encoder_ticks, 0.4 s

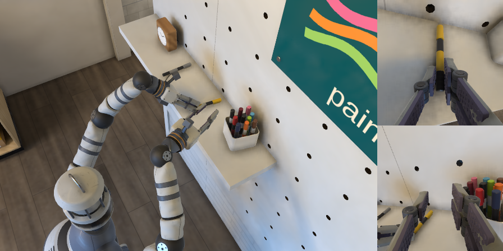R joints 154 9 107 63 67 63 57, 522 36 1405, 92 37 -8, 35 -91 -21, 36. L joints 147 32 105 55 98 85 33, 555 189 1263, 70 -36 -62, -14 -91 38, 12. Torso joints 402. Camera 118 -564 2330, 28 51 -81, 87 -49 0
3798,2153,3264,2762,2806,2769,2692,36,3724,2407,3238,2677,3158,3019,2428,12,402

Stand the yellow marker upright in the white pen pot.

3733,2107,3337,2758,2854,2685,2847,36,3741,2491,3271,2812,3147,2946,2439,7,402
